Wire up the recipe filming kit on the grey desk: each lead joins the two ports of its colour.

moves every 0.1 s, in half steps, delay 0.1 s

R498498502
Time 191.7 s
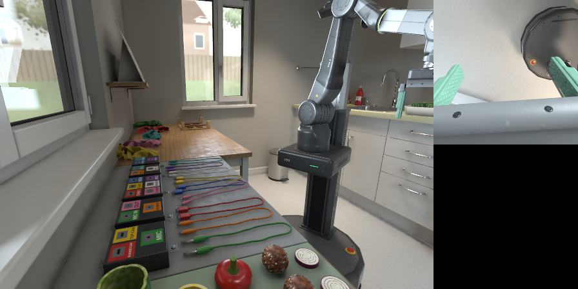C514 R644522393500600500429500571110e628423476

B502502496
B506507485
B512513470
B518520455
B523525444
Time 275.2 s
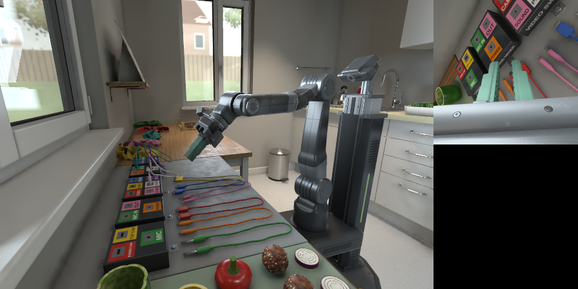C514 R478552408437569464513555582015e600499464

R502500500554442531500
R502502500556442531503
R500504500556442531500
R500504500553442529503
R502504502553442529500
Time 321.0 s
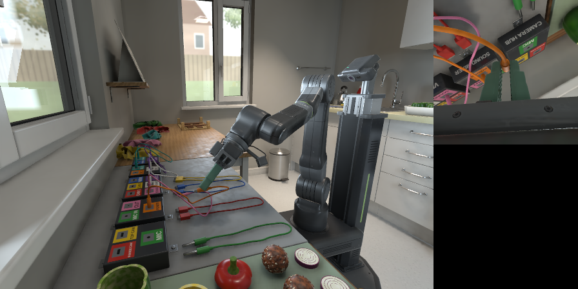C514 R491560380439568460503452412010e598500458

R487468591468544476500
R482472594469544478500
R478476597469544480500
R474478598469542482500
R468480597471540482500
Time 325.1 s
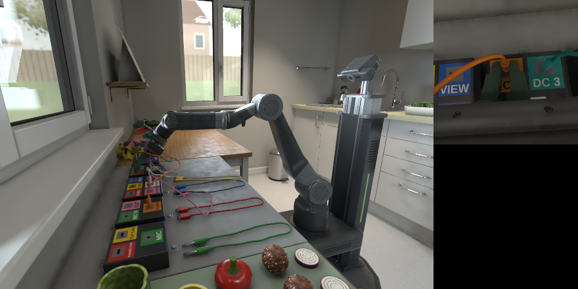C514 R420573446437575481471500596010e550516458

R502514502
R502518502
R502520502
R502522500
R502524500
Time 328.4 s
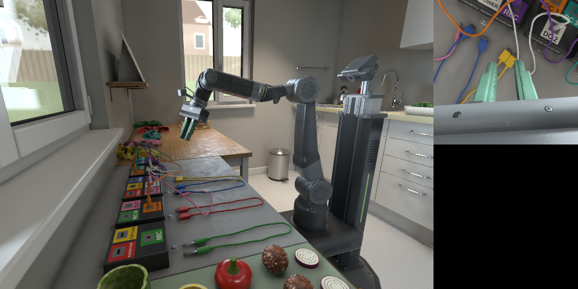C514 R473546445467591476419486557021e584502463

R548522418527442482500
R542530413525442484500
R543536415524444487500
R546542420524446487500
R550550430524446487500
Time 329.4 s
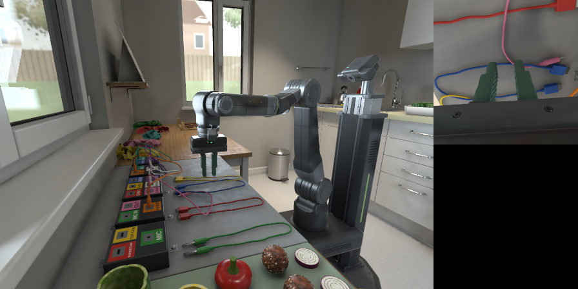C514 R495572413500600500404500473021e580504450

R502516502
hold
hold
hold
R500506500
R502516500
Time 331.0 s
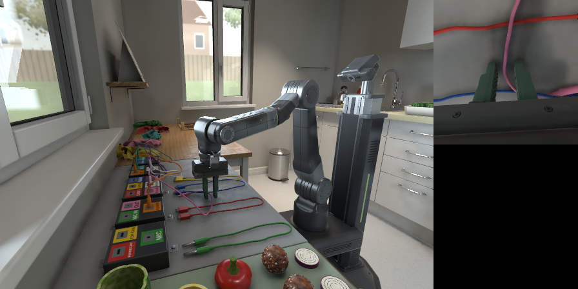C514 R495589413500600500404500471021e577505448

hold
hold
hold
hold
hold
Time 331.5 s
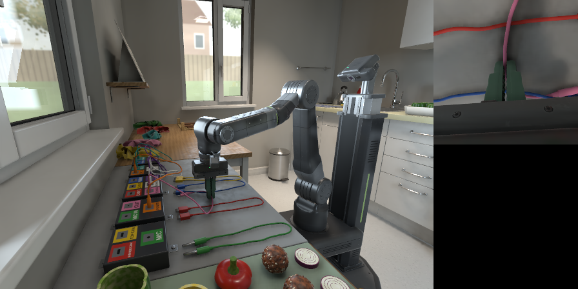C514 R495589413500600500404500471003e577505448

R504494499
R507488496
R516480490
R525476482
R537478472
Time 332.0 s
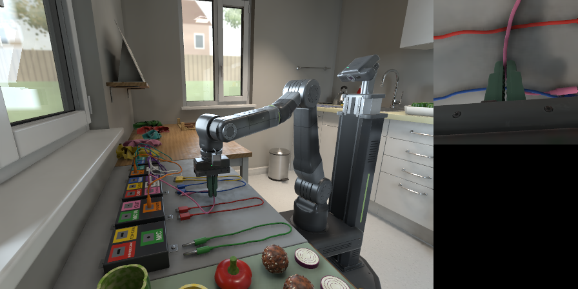C514 R497586411500600500404500471003e579505448

R548484465
R555492461
R555496463
R556500465
R556502467
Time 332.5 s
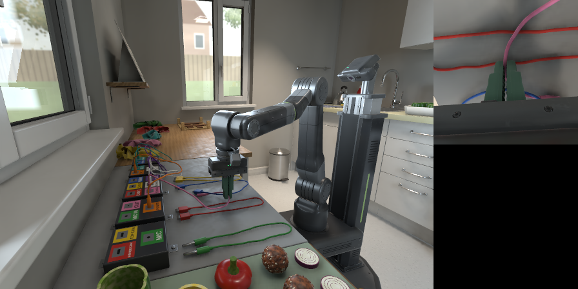C514 R512583401500600501404500471003e588503450

R560500473
R561500479
R562500493
R558500512
R539498537
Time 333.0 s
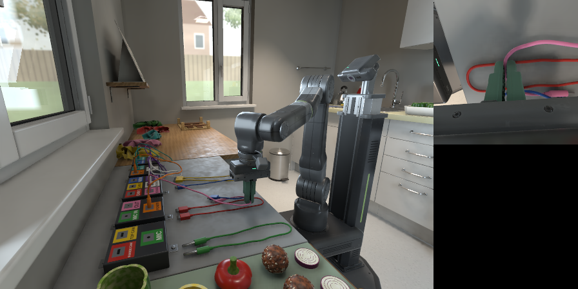C514 R528584397500600500404500471003e596500455

R516500556
R498504564
R489508564500500500500
R487510554
R487512544
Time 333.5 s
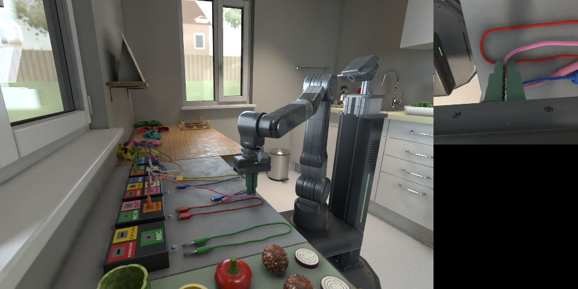C514 R528585412500600500404500471003e601499462

R490512529
R493508516
R497504507
hold
hold
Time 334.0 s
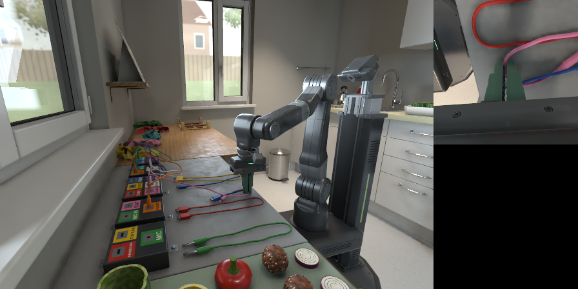C514 R527587417500600500404500471003e601499463

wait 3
R500500500
hold
hold
R500494502
R500488502
R498476500
R498466500
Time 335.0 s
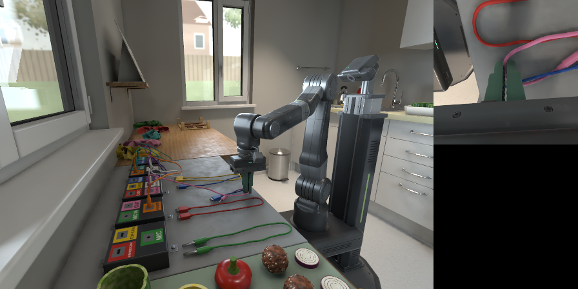C514 R527586417500600500404500471003e602499463

R496454501
R494446501
R492444502
R490444502
R488444501
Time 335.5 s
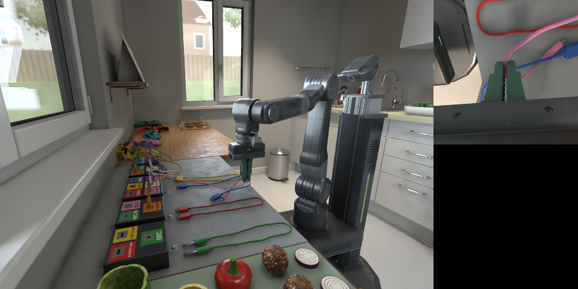C514 R525572417500600500404500471003e603499464

R488446501
R486446503
R486446503
R488452503
R490462502
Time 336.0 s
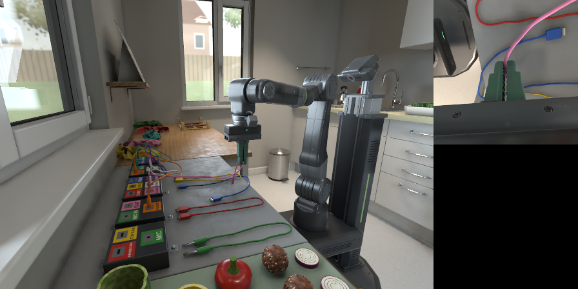C514 R521559417500600500404500471003e602499464

R492474502
R496484501
R498492500
hold
hold
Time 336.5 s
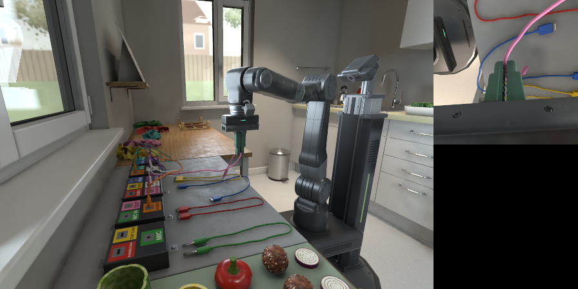C514 R520552417500600500404500471003e600499462

hold
hold
hold
hold
hold
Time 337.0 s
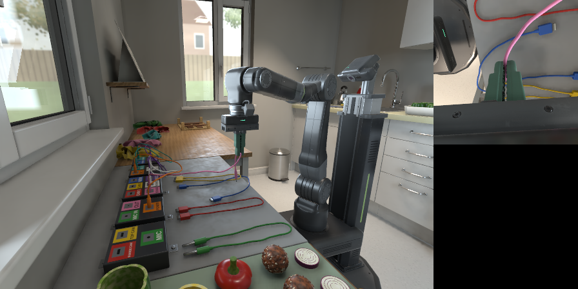C514 R520553417500600500404500471003e600499462

hold
hold
hold
hold
hold
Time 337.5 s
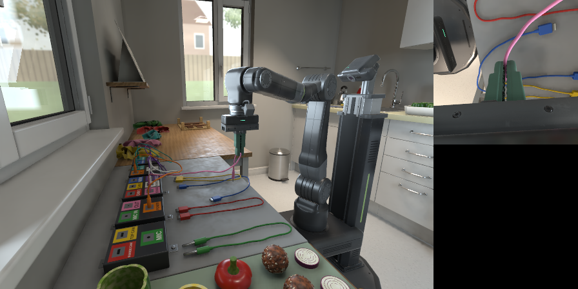C514 R520553417500600500404500471003e600499462

hold
hold
hold
R496498501
R489498505500498500500
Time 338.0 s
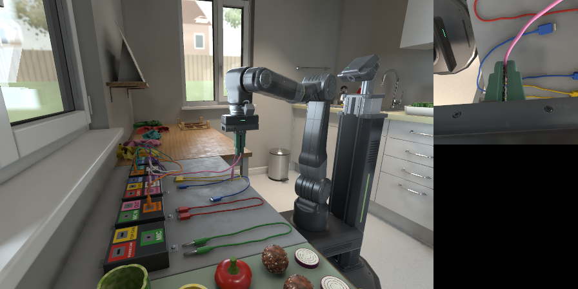C514 R520552417500600500404500471003e600499462

R479500507500494500500
R472500510500488500500
R464498512500474500500
R460500513500460500500
R461504510500450500500
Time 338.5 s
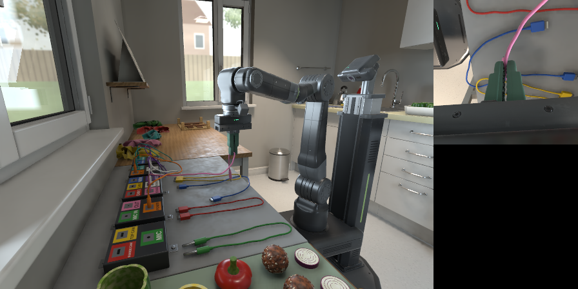C514 R512552419500600500410500457003e594500459

R467508509498444500500
R473512506498438500500
R479520505500442502500
R489532496500462502500
R503542487500484500500
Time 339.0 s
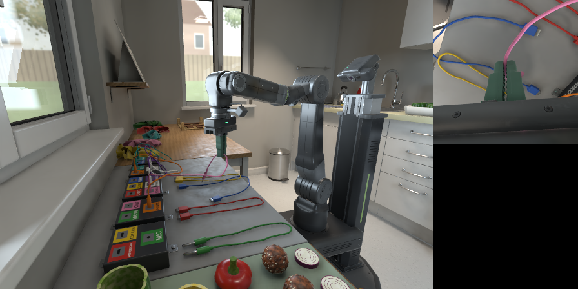C514 R504556421500600500439500420003e590501457

R515544482
R522544481
R527542482
R527542482
R525542484
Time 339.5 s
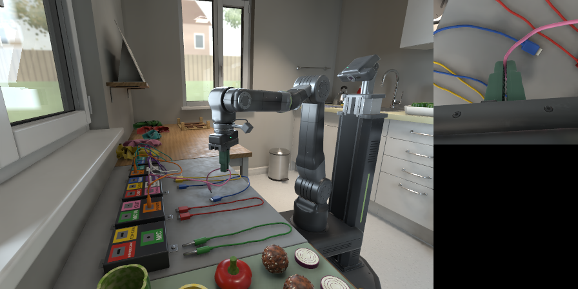C514 R509569416500600500445500416003e591501457

R525544484
R523544485
R522544487
R518540490
R515534493
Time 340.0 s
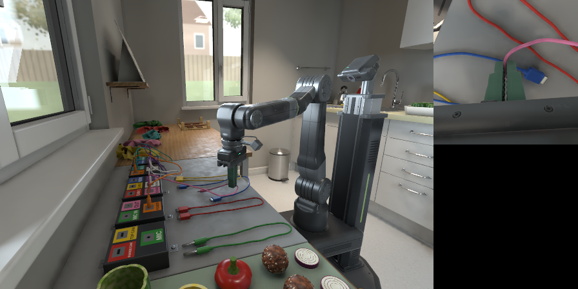C514 R515581412501600500445500416003e593501456

R509524496
R506514499
hold
R500500500
hold
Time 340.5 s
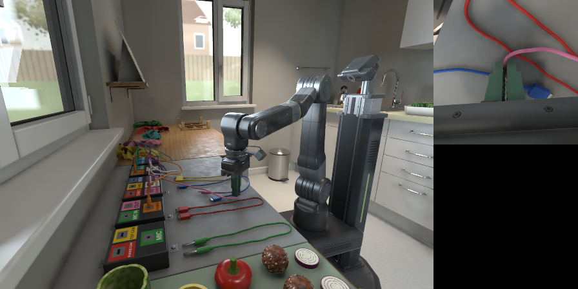C514 R517586411500600500445500416003e593501456

hold
hold
R500500502500500500515
R500498502
R500488500
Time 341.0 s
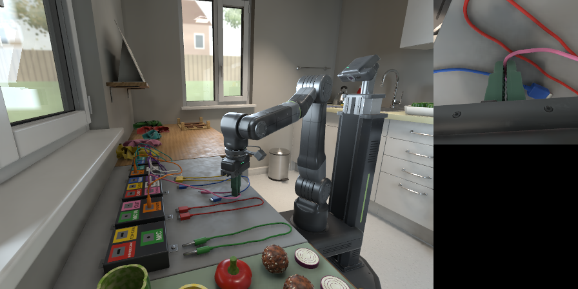C514 R516586411500600500445500416003e593501456

R496474501498500500518
R485458507493498504500
R470446513486496511505
R458448515480494531500
R449458517479492552500
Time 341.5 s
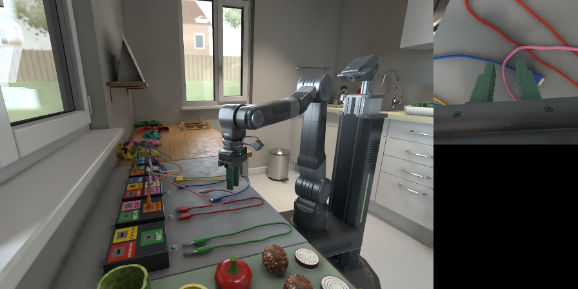C514 R513577412497600494446494416026e595500458

R449468519496492564500
R451478521517496568500
R456488516538500563500
R460492513554504552503
R463498508557506537500
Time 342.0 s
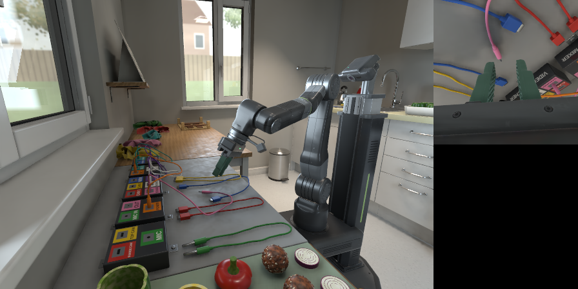C514 R500570417447585498462474411026e606499467

R469502507550508524500
R477506505532508514500
R484510503516504507500
R493508504
hold
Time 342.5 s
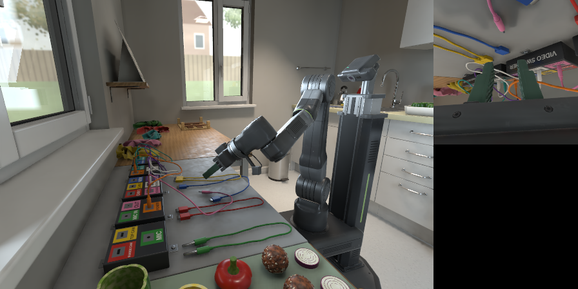C514 R492571419432567530460500408029e597500457

hold
hold
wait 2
R498506502
R499512504500496500494
R497522507500490500500
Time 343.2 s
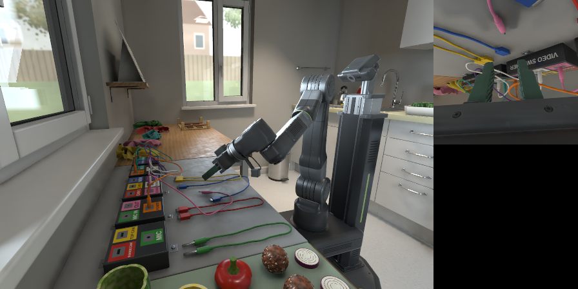C514 R492572419432567529461500408029e596500457

R495528507500486500500
R495534507500482500500
R497538505500480500500
R497540503500486500500
R498542502500494500500
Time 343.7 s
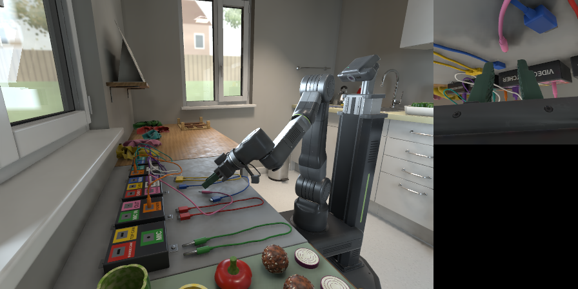C514 R490582420428567519475500403023e596500458

R500534500
R500520500
R500508502
R500502502500498500477
hold
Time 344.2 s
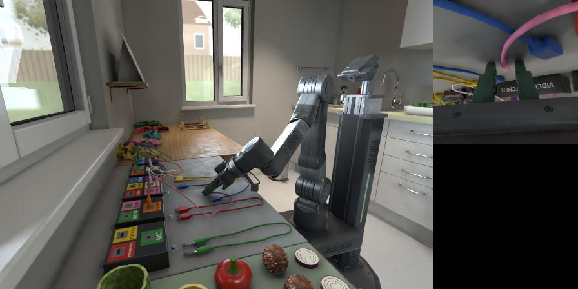C514 R490587420428567518476500403009e594500456

hold
hold
hold
hold
R500490502
R500474502500502500500
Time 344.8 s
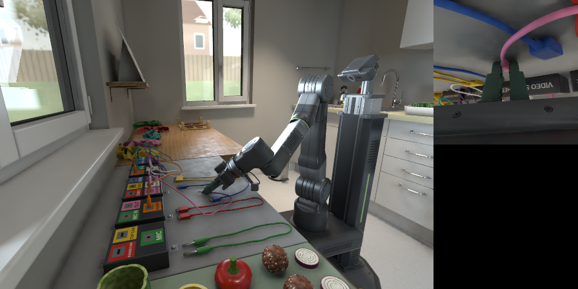C514 R490587420428567518476500403008e595500457

R499448504494504501500
R498430511486510503500
R495424524470520504500
R489426535457530507500
R482432541449536509500
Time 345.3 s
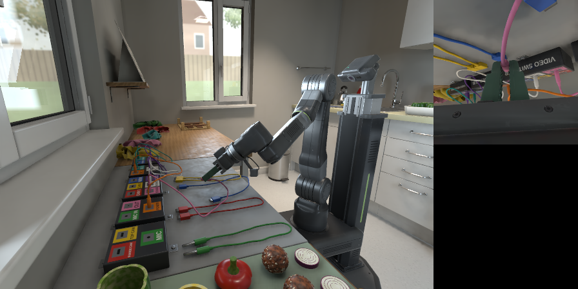C514 R489571424428568515466484407008e602499464

R478438540446538508500
R470444529446540506500
R462446514446542504500
R454452496446542504500
R449454481445540502500
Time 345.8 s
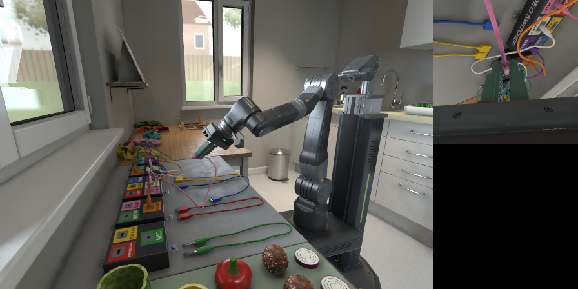C514 R481555431429570506439442445008e603499466

R444460469447538501500
R444464461449538501500
R447468452449538499500
R447472446448538497500
R448478440450538495500
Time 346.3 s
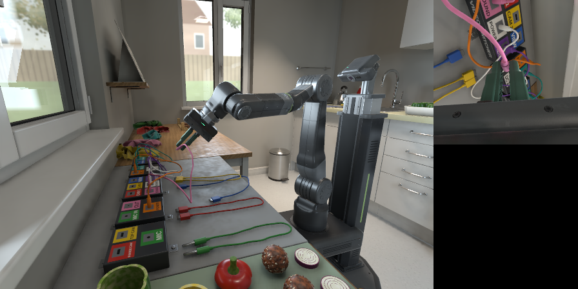C514 R466545421430571497429430503008e590501457

R451484435452538494500
R454490432452540494500
R456496432452540494500
R458504431451538492500
R461512433451540490500
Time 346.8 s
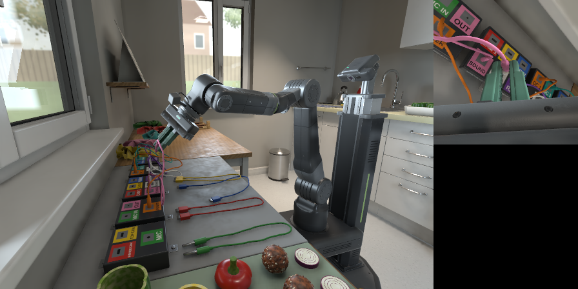C514 R453543402432573490437449558009e575507446

R461522435451540490500
R461532441453540490500
R463548453454538487500
R465564463459536489500
R474572475470526492500
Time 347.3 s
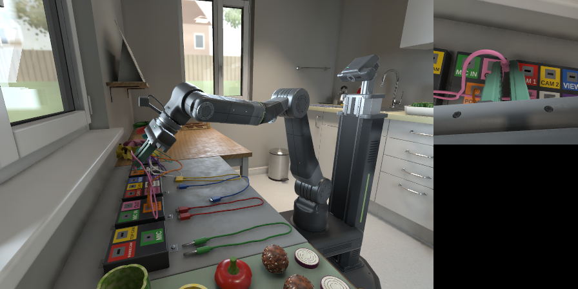C514 R442553386435574482462489592009e562514436

R483572487483514496500
R493554497
R498536500
R502514502500500500500
hold
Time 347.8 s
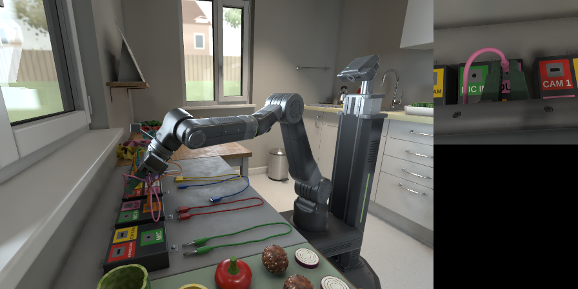C514 R439567384436574480471500596009e560516435

hold
hold
R500498502
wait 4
R500500502
R500504502
R502508502
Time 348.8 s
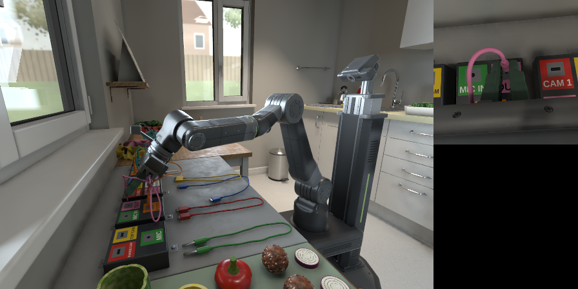C514 R439568384436574480471500596009e559516435

R502508500
R502508500
R502508502
R502508502
R500506502
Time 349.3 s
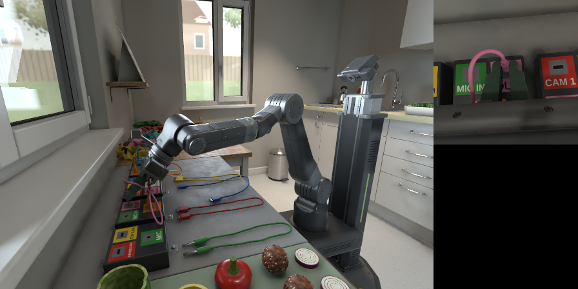C514 R439571384436574480471500596009e559516434

R500508502
R502510502
R502512502
R500516502
R500516502
